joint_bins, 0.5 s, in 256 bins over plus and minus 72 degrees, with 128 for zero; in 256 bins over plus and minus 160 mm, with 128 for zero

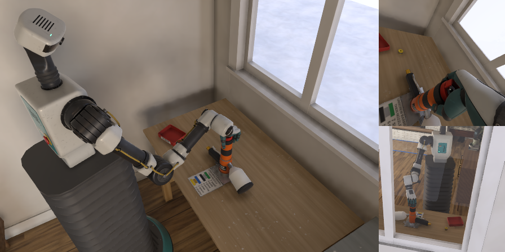R joints 23 15 89 27 -78 -20, 551 -292 223, -1 -1 -100, 94 35 -1, 44, tips 18 18 124, 21 78 125, 3 77 126, -12 70 122, -28 72 109. Torso joints 454. Base. Camera -225 -913 1213, 49 56 -66, 72 -69 -5

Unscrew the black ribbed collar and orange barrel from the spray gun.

158 132 83 162 95 39 78 127 125 131 128 131 130 128 128 128 128 128 128 128 128 128 128 128 128 128
